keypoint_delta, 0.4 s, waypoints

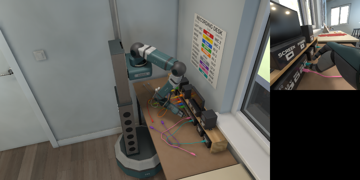R 281 1125 1133, 78 62 0, 14 -17 -97, 8, tips 15 31 124, 15 63 126, 6 44 74. Base. Camera 1219, -5 60 80, 100 9 0

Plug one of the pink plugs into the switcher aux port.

R529550502500497514504495506t500500500i500499500m500500500 B500500500
